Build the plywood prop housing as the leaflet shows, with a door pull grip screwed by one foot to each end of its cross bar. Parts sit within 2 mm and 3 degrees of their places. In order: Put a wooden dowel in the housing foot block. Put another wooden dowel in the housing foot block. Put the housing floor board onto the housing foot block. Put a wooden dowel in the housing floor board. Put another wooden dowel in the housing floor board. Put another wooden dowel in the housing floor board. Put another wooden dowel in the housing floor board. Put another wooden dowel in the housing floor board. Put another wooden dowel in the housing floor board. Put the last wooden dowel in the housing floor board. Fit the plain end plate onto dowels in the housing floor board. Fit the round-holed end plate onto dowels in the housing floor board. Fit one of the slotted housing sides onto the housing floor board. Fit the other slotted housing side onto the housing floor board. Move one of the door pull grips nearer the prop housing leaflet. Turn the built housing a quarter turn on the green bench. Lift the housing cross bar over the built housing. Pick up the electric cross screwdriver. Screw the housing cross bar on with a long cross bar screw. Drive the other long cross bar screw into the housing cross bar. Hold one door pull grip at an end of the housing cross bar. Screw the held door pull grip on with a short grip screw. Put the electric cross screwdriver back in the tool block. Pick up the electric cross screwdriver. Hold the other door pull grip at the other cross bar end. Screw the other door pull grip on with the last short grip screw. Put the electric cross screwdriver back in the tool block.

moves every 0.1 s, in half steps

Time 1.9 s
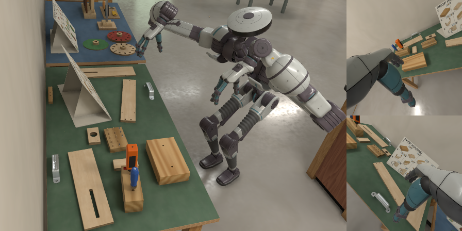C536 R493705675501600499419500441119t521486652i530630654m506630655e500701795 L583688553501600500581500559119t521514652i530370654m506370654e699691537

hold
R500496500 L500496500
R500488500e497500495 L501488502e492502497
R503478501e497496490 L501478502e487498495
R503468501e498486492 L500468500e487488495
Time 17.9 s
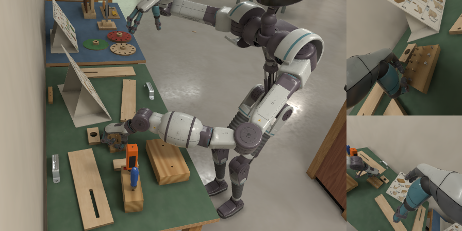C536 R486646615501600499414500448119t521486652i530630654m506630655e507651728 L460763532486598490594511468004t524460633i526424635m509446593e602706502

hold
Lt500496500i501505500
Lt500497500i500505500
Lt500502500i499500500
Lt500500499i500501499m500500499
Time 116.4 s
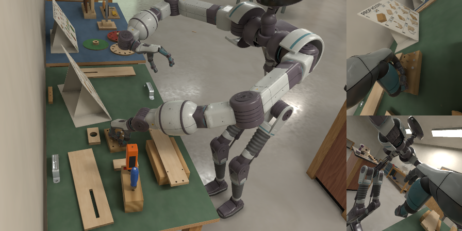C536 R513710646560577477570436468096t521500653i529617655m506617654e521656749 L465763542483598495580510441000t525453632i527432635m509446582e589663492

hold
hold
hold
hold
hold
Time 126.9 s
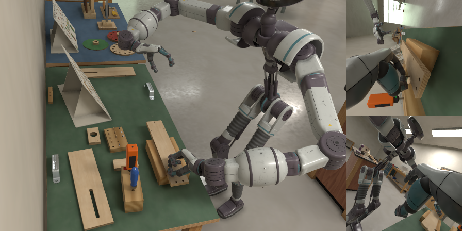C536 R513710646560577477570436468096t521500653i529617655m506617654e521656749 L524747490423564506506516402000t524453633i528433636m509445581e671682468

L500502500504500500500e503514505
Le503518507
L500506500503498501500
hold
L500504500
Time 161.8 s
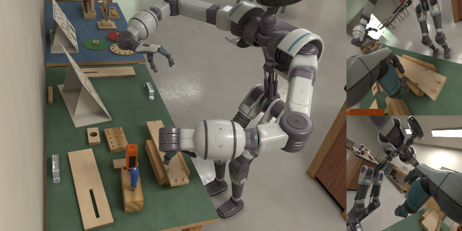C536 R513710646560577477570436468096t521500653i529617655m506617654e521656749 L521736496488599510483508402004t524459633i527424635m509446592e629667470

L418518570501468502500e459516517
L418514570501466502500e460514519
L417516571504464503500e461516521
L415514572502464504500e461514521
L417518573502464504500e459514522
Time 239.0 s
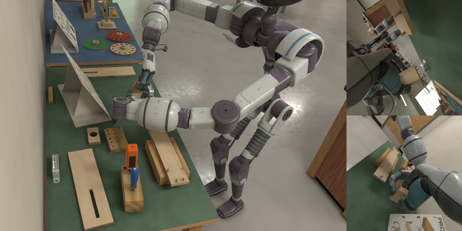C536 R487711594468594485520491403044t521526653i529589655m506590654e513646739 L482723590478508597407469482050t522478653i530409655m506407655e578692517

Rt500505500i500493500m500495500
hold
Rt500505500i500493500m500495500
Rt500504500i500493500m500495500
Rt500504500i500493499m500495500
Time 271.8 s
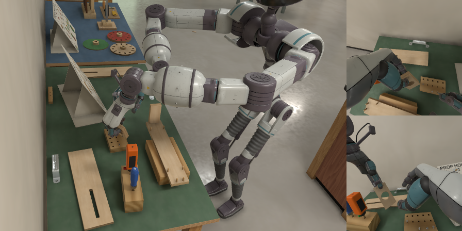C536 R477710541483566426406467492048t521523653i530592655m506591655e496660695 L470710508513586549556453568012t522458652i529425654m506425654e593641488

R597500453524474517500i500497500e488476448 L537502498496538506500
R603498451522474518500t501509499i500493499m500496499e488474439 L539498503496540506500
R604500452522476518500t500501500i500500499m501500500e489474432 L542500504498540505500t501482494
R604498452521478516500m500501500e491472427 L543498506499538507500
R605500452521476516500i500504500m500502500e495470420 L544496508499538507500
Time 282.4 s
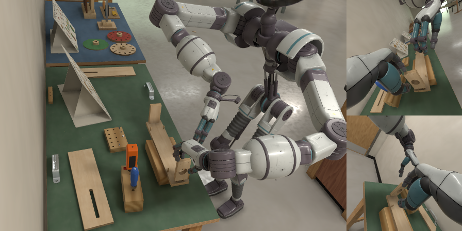C536 R556712502477592469469463413044t521526653i530590654m506590654e505627624 L539716469485595528559531425044t521474653i529410654m505410654e664665464

R478518446e514512469
R478518446 L502502499503498501500
R478518446498502501500
R479518448
R483516455e512514474
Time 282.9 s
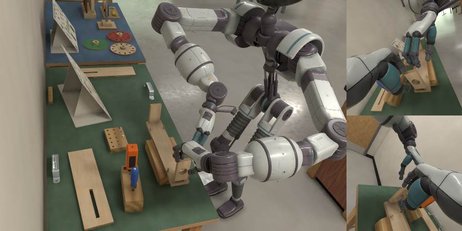C536 R551717488477592469468463413044t521526653i530590654m506590654e508632616 L539717468484594530560533427044t521474653i529410654m505410654e665665464

R487512464 L499502498
R492512479 L500508500
R497520495 L501518502
R497520504 L499520503
R497522508 L497520504
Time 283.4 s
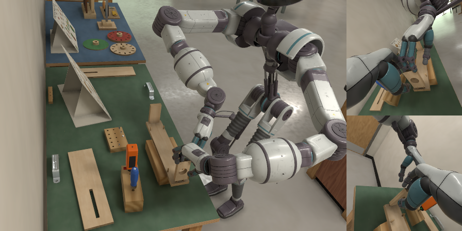C536 R549719484476592468468462413045t521526653i530590654m506591654e509635613 L539719468484594530560534427044t521474653i529409654m505410654e665666464

R495528509m500499501 L498520505
R494532510m500497501e495512504 L498526505i501500500
R494536510m500495501 L497530504
R491538509m500493501 L497534504i501500501
R490540507m500490501 L497536504
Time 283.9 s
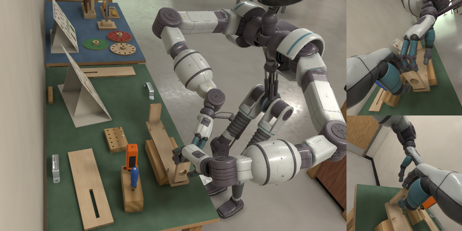C536 R550722486475591466469459414048t521526653i530590654m506598655e508638614 L539722469482593531560536428044t521474653i529409654m505410654e665668464

R487544506m500488500 L495540503i501501501
R487548504m499485499 L495544503i501502501
R486550502m499483499 L495546503
R486552502m499480498 L495550503i501503501
R484556503m500478498e502508495 L493554503
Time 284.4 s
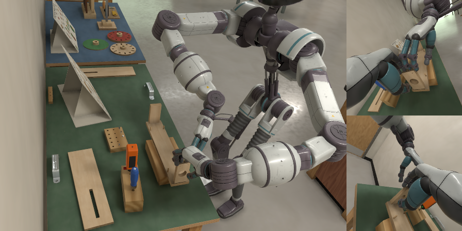C536 R550724487474589463470457415050t521526653i530590654m505601655e508641615 L539723470481593532559537429045t521474653i530408655m505410654e665670465

R482560504m500476497 L492556506i501504501
R482560504m501473497 L492558506
R481560502515504490500m501471496 L492558506i501505500
Rm501468495 Li501507500
Rm501466494 Li500508500m501500501
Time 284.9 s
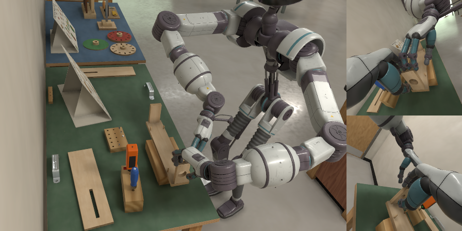C536 R550725487473588461471454416050t521526653i530590654m506602656e508643615 L539725471480592533559538429046t521474653i530407654m505409654e664671465

Rm501464493
Rm501462492 Li500509500
Rm501460491
Li500510500m501501500
Rm501461490
Rm500461490 L495540498i500511500
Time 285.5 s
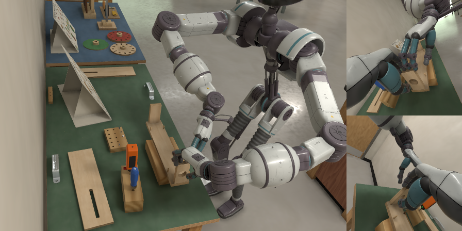C536 R550725487473588461471454416049t521526653i530590654m506600656e507643615 L539725471480592533559538429046t521474653i531407654m506409654e664671465

L496518500495502494500e505488497
Rm500461490 L500492496496500497500i499511500m501502500e513480496
Rm501461490 L510464484497500499500i499510499m500502500
Rm501462490 L522446472500500500500
L526452466i500500499m500501500
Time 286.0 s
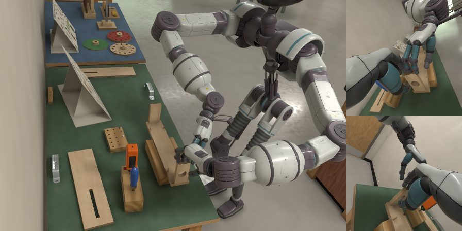C536 R550724486473588461472454416048t521526653i530590654m506597655e507642615 L540719469480592533559538429041t521474653i529415655m506410655e668668464

R485554510 L521474470i501499500m500499500
R489538510515504490500 L508492480i501496500
R491518509510504493500 Li500495500
R497494508505504496500e499482503 Li500495500
R506474513501502497500
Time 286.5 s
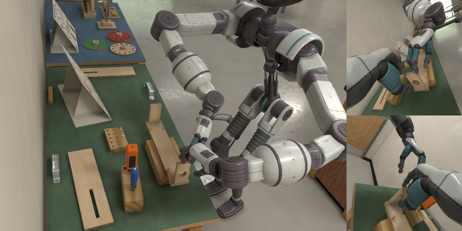C536 R549724488473589462471455415033t521526653i530592654m506566647e507641616 L544714465480592533559538429043t521474653i530412654m506410655e670666464

R513456523i500498500m500511505e495464513
R519460535500500500500m500522508e493466519
R517478536m500522508e493478519
R508490525m500516504e495490513 L500506500500500500500
R503502512e498496505
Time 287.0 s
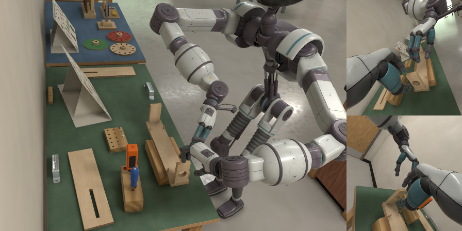C536 R552714494472588461472453416041t521526653i530590654m506585654e505634621 L544713464480592533559538429044t521474653i530410655m506410655e670666464

R502508504m500505500
Rm500502500
hold
hold
hold
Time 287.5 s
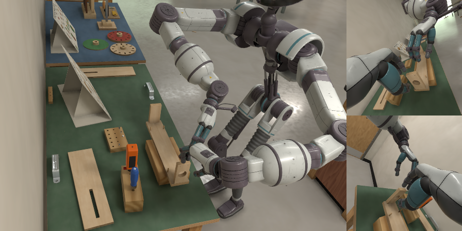C536 R552715495472588461471454416044t521526653i530590654m506590655e505634621 L544714464480592533559538429044t521474653i530410655m506410655e670666464

R500508500 L501508502
L501510502
hold
hold
R501504502
B501502502
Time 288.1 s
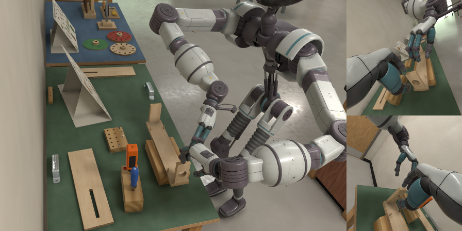C536 R552715495473588461471454416044t521526653i530590654m506590655e505635621 L544715465480592533559538429044t521474653i530410655m506410655e670666464

B502507506
B503514512
B505521518
R505504493 B506527524
B507531528
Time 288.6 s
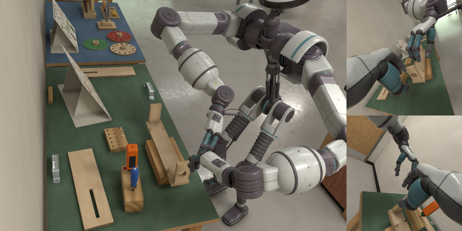C536 R562715483475588460476454415044t521526653i530590654m506590655e509635606 L555715452479592532563538432044t521474653i530410655m506410655e681666457

B508534530
B508536531
B508536532
B508535531
B508533530
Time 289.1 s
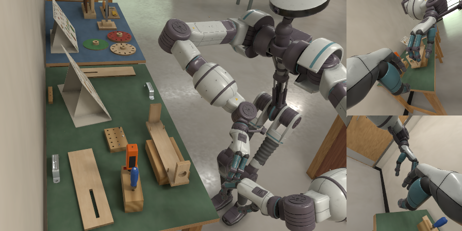C536 R586716456479588458485454412044t521526653i530590654m506590655e519635572 L582715424475592530570538440044t521474653i530410655m506410655e707666444

B507530527
B506525522
B504519517
B503513511
B501506506
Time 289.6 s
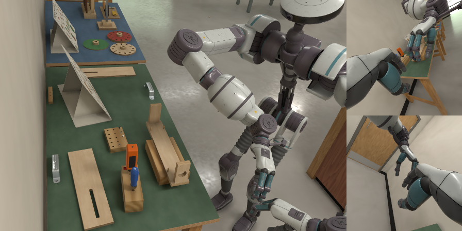C536 R604716439482588456492455411044t521526653i530590654m506590655e528635551 L603715408473592528574539445044t521474653i530410655m506410655e725666437

hold
hold
hold
hold
hold
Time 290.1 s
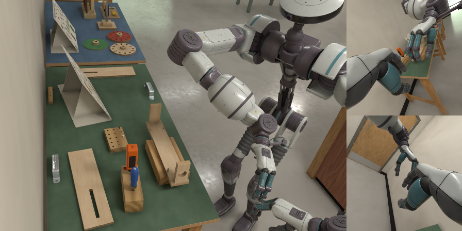C536 R604716440483588456492454411044t521526653i530590654m506590655e528635550 L603715408473592528574538445044t521474653i530410655m506410655e726666437

hold
hold
hold
hold
Rt500497500i500504501m500497499
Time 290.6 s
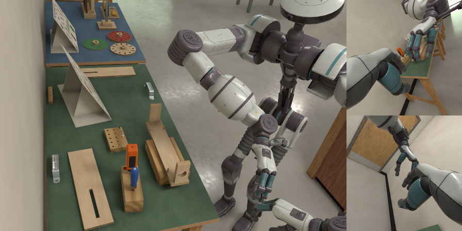C536 R604716439483588456492454411044t521526653i530590654m506590655e529635550 L603715408473592528574538445044t521474653i530410655m506410655e726666437

Rt500487502i498515503m500482488
Rt500473501i495529501m501467465
Rt500469499i493531498m502470450
Rt501477498i494520497m502483456
Rt500484497i496512497
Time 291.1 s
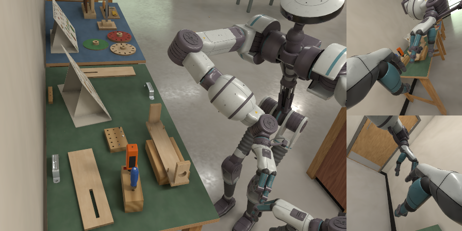C536 R604716439483588456492454411070t521498654i524621655m507556612e528635550 L603715408473592528574538445044t521474653i530410655m506410655e726666437

Rm501497491 L500500500
Rm500500494
hold
hold
Rm500500499
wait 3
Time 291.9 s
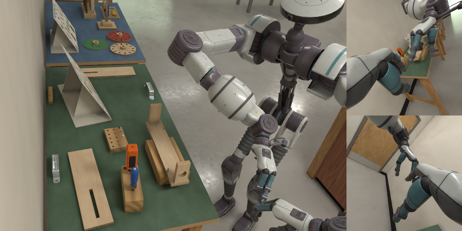C536 R604716439483588456492454411084t521487652i522627653m508554593e528635550 L603715408473592528574538445044t521474653i530410655m506410655e726666437

hold
hold
R478494510501506497500
R455488522501512493500e477494531
R428480535503520488500e460488555
R409476541505524487500e456484565
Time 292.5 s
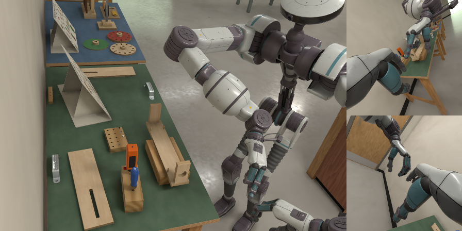C536 R594713444484590459480456412084t521487652i522627653m508554593e524634556 L603715408473592528574539445044t521474653i530410655m506410655e726667437

R400474546505526487500e455484573
R400476546504526485500e457484576
R401478548506526484500e458484580
R399480548506524486500e462484583
R397482549505524487500e465486584
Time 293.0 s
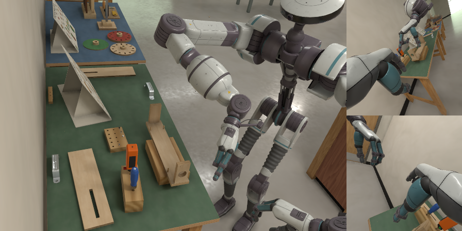C536 R570708455487593466458463417084t521486652i522627653m508554593e512630577 L603715408473592528574538445044t521474653i530410655m506410655e726666437

R397480549505522487500e468484586
R399484548506522486500e472486585
R398482547505522487500e477486582
R399488548506522488500e479490581
R396486548506520488500e484488578
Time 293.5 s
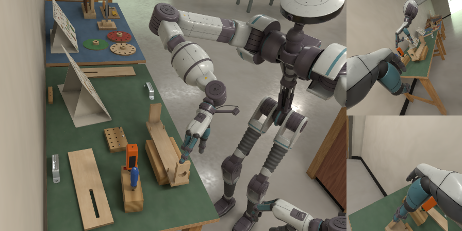C536 R541703469493596472437474427084t521486652i522627653m508554593e505627599 L603715408473592528574538445044t521474653i530410655m506410655e726667437

R398488547506518488500e486492578
R396488546506516488500e490490576
R396492546506516490500e492496571
R394488542505516491500e495492564
R395496539505514493500e497496555
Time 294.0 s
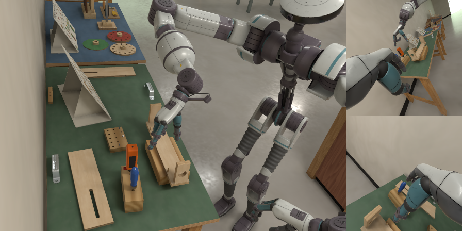C536 R514701481499597477425484436084t521486652i522627653m508554593e503625618 L603715408473592528574538445044t521474653i530410655m506410655e726666437

R393496536505512493500e498500547
R390498530505512493500e498500543
R389508531506512495500e499506529
R389508522505510497500e500504518
R390516520505510497500e499508507
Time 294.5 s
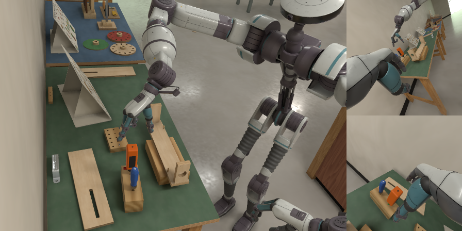C536 R486702488502598482418491443084t521486652i522627653m508554593e502626627 L603715408473592528574538445044t521474653i530410655m506410655e726666437

R392528512505510497500e498510496
R394540506505510497500e498514481
R399548497506508499500
R403556493506508499500
R415572485506508499500
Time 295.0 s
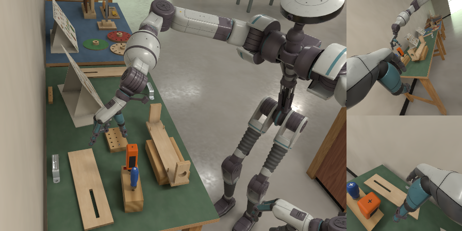C536 R462712489504599487414497448084t521486652i522627653m508554593e502630621 L603715408473592528574538445044t521474653i530410655m506410655e726666437

R423580479507510501500e501540437
R437590475507510501500e504540425
R446594471508510503500e508546419
R458600467508508503500e511554417
R468602466508510503500e517560419
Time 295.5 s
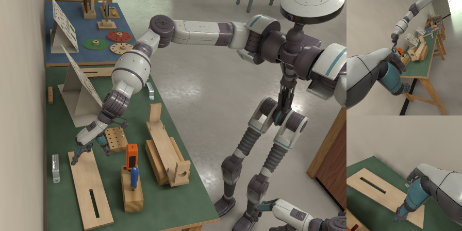C536 R445738482504600495410501456084t521486652i522627653m508554593e503642602 L603715408473592528574538445044t521474653i530410655m506410655e726666437

R480590472508510503500e517554425
R489572477508510503500e521540437
R496550487506508504500
R500530491504506503500
R503516496
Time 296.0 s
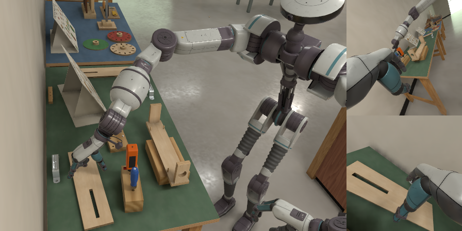C536 R442752479503600500408503462084t521486652i522627653m508554593e507652588 L603715408473592528574538445044t521474653i530410655m506410655e726666437

R501508497
R500504500501500502500
hold
hold
hold
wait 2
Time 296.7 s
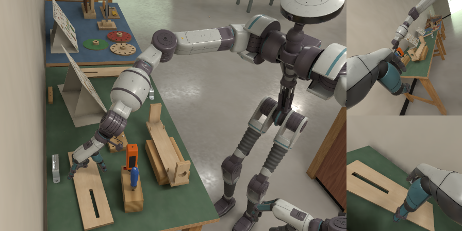C536 R443753478502600501407502462084t521486652i522627653m508554593e507653587 L603715408473592528574538445044t521474653i530410655m506410655e726666437

R499496498
hold
hold
hold
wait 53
R505522496
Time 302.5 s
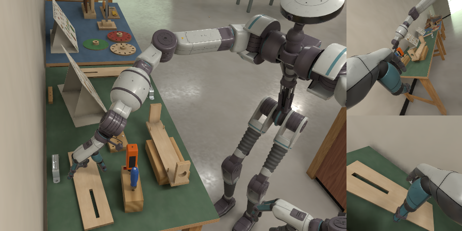C536 R442752478502600501407502462084t521486652i522627653m508554593e507653587 L603715408473592528574538445044t521474653i530410655m506410655e726666437

R507544492502502499500
R509560491
R505552491
R501542497e508522485
R501528497
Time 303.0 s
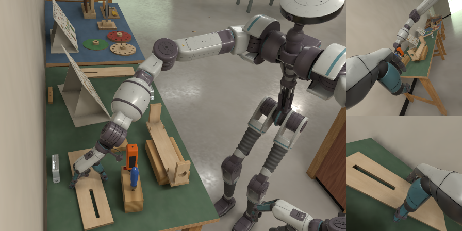C536 R444765476503600501407503463084t521486652i521627653m508554593e510661582 L603715408473592528574538445044t521474653i530410655m506410655e726667437

R500514500
R501510502i500503499
Ri501503499
R498510501
hold
Rt500506502i501499501
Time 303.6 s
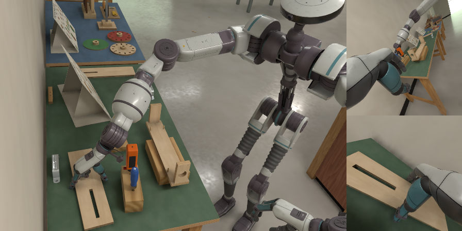C536 R444766476501600501407502463084t521486652i521628653m508554593e510661582 L603715408473592528574538445044t521474653i530410655m506410655e726667437

Rt500510501i500495501
hold
Ri500496502
Rt500501501i500493502
Ri501490502
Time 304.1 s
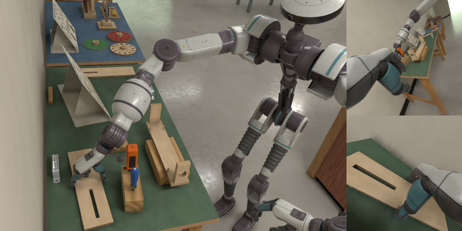C536 R444765476502600501407502463077t521493653i521628653m508554593e510661582 L603715408473592528574538445044t521474653i530410655m506410655e726667437

hold
Rt501500500
Ri500491501
Ri500490501
hold
Ri501489501
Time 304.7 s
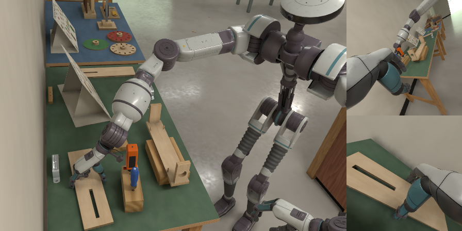C536 R443765476501600500407501463077t521491653i520622653m508554593e510661582 L603715408473592528574538445044t521474653i530410655m506410655e726667437

Ri501489502
Ri501489502
R504512503i501488502
Ri501489501
hold
Rt500507502i501491502
Rt500516503i502482503m500500497
Rt500526503i502473502m500499496
Rt501526503i503470502
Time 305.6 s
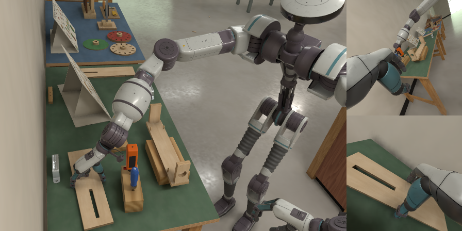C536 R444765476501600500407501463071t521495654i520619654m508554590e510661582 L603715408473592528574538445044t521474653i530410655m506410655e726667437

Ri503470501m500500496
Rm500500496
hold
Rm501500496
hold
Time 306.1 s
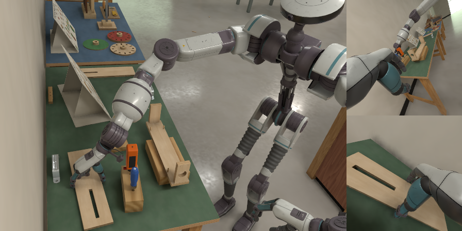C536 R443765476501600500407501463071t522494654i521619654m509554584e510661582 L603715408473592528574538445044t521474653i530410655m506410655e726667437

Rm500500496
R504512503
R503502501m500500497
R501492502501500497500
R501482502m500501498
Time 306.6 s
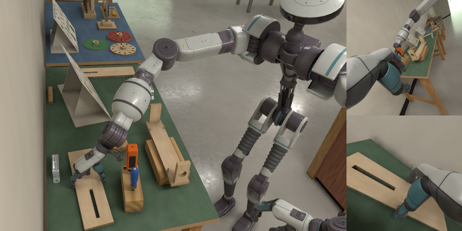C536 R444765476501600500407501463072t522494654i521618654m509554580e510661583 L603715408473592528574538445044t521474653i530410655m506410655e726667437

R500472500500500500500
R501470497
R500476500
R500486500
R500492500
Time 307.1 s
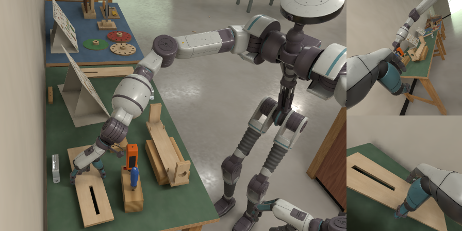C536 R443759476501600500407501463072t522494654i522618654m509555579e509658584 L603715408473592528574538445044t521474653i530410655m506410655e726666437

hold
hold
hold
R500476500e498482501
R500450500498500501500e493466512
R502418499492500506500e486446531
